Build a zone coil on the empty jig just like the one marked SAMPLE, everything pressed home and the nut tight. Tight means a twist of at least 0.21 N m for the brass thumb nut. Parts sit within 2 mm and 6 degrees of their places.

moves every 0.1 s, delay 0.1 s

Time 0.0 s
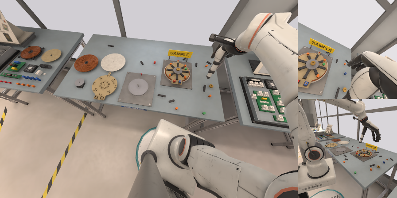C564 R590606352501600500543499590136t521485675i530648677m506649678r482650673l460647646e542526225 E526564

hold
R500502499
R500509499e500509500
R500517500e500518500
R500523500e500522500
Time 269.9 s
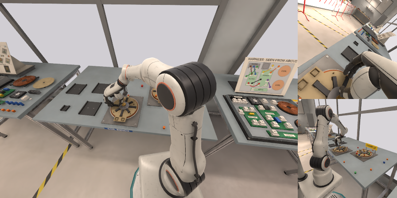C547 R437642365500600503401500489038t522540676i534600678m509600678r486557594l469555584e517538290 E492547

R507500502498475500500t496494501
R510500501498475500500t498494501
R512500499499475500500t500493501
R514500498498475499500t501492501
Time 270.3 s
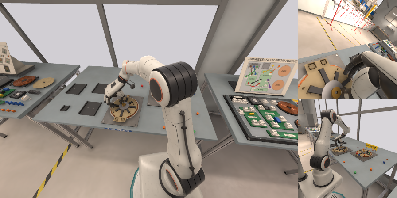C547 R440642366499600503410500457040t518538676i534600678m509600678r486557594l469555584e514542297 E492547

R515500496498475499500t502493501
R517500495498475499500t504494501
R520499497498476499500
R523500502498476498500t504499500
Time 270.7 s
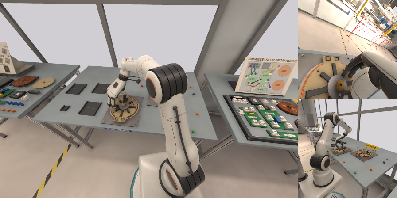C547 R447642365497600502436500423049t520529677i534600678m509600678r486557594l469555584e511547305 E492547

R518500504499484498500t502502500
R508499502499494498500t500504499
hold
R501499498
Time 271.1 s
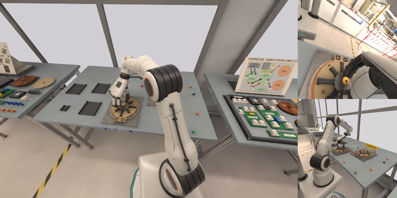C547 R451642366498600502448500415046t521533676i534600678m509600678r486557594l469555584e510550308 E492547

Rt500501500i500499500m500499500
Rt500504500i500496500m500495500
Ri500496500
Rt500504500i500496500m500495500
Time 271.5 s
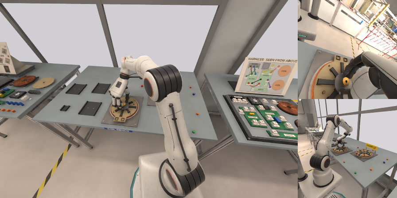C547 R451642366499600501448500415039t522536676i534596678m509596678r486557594l469555584e510550308 E492547

Rt500503500i500496500m500495500
Rt500503500i500496500m500495500
Rt500503500i500496500m500495500
Rt500503500i500496500m500495500
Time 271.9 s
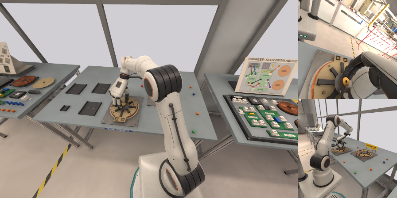C547 R451642366499600501448500415030t522540676i534591678m509590678r486557594l469555584e510550308 E492547

Rt500503500i500496500m501500500
Rt500504500i500495500m500501500
Rt499504500i500495500
Rt499504500i500495500
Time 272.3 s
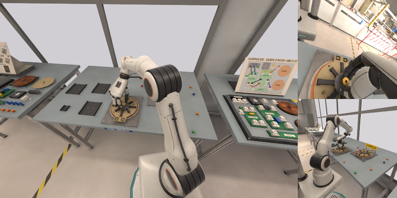C547 R451642366499600501448500415023t522544676i534586678m509590678r486557594l469555584e510550308 E492547

Rt500499500i499499500m500499500
Rt501507498i499496498m500495498r500500499l501500499
Rt502517495i498491497m500491497r500500496l501501497
Rt502522493i498488496m499489496l501501496
R501499499500501500500t501516495i498491497m499492497r500500496l501501496
R502498499500512500500r500500496l501501497
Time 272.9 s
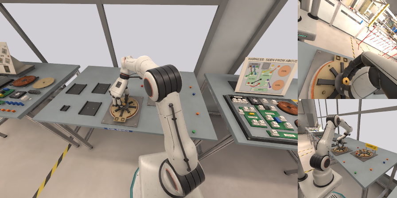C547 R451642366499600501447500415019t522546676i534585678m509588678r486557590l470556581e510550308 E492547

R502497499500526500500m500493497r500500496l501501497
R502497499501539501500t502516495i498491497r500501496l500501497
R501497498501548501500t503519494i498490496m500491496r500501496l500501497
R501497498501550501500t503521493i498488496m500490496r500501496l500501497
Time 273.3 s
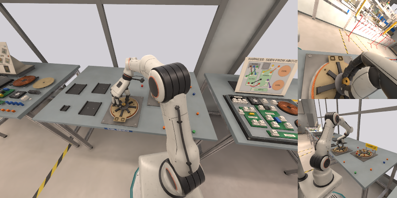C547 R451642366500600500416500446019t521547676i534585678m508589678r486557585l470558576e517542298 E492547

R502497499502549501500t504523493m500489496r499501496l500501497
R502497499502546501500r499501497
R502497498502538501500t503522493i497487496r499502498l500501498
R501497498502532501500
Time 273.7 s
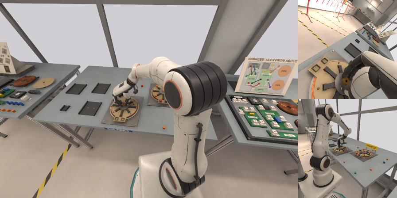C547 R451642366500600499401500513018t521548676i534585678m509589678r486559580l469559573e525534281 E492547

R501497498502529500500
R502497499502527500500r500502499
R502497499502522500500
R501497499502518499500
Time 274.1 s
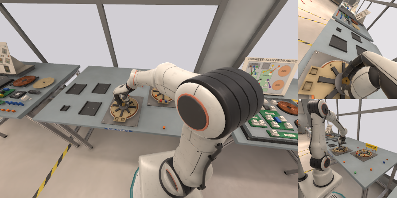C547 R451642365500600500415500553018t521548676i534586678m509589678r486561579l469560572e528532271 E492547

R501497499501517499500
R502498499501517500500
R502498499501516500500
R502497499501516499500
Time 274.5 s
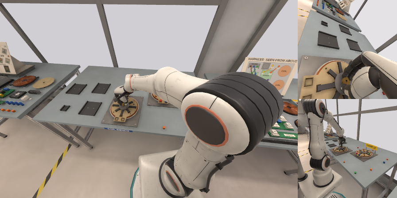C547 R451642365499600500432499573018t522548676i534586678m509589678r486561579l469560572e529532267 E492547

R502497499501516499500
R502498499500516499500
R502498499500516499500
R501498499500518499500
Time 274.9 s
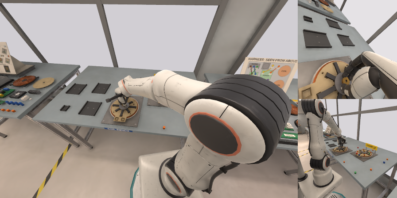C547 R451642365500600500451500587018t522548676i534586678m509589678r486561579l469560572e529532266 E492547

R502498499500519499500
R502498500501519499500
R502498500501521499500
R502497499500529499500
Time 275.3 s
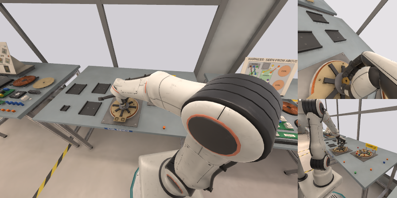C547 R451642365499600501478499597018t522548676i534586678m509589678r486561579l469560572e527532267 E492547

R501497500500538499500
R501498500500543498500
R501498500499546498500
R502497500499547499500
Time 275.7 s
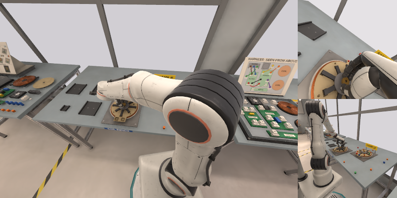C547 R451642365499600501527499596018t523548676i534586678m509588678r486561579l469560572e519534273 E492547

R502497500499549499500
R502498500499552499500
R502498500499552499500
R502498500498554499500
